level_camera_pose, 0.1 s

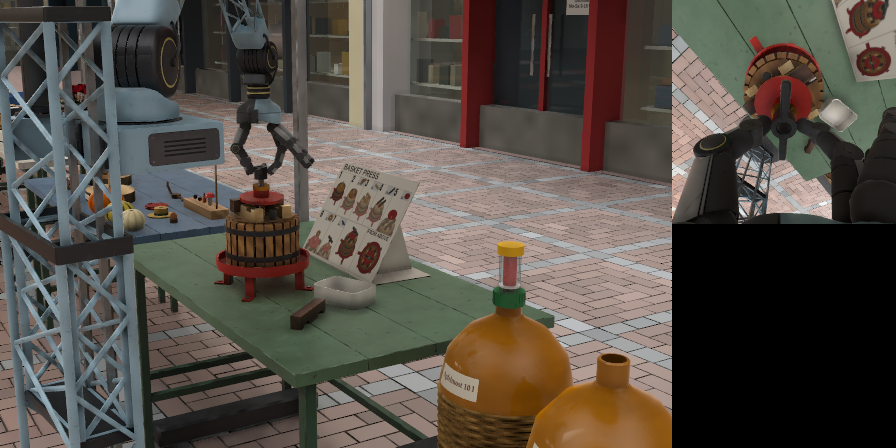R -198 383 2303, 0 100 -1, 100 0 -10, 32, tips 0 -29 176, 30 124 157, 0 27 178, -30 124 157. Camera 707, 0 23 97, 100 1 0
R451596826500600499600500490032t500500500i500500500m500500500r500500500

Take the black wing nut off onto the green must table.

R451596826500600499600500490014t500509495i500494504m500476491r500495504
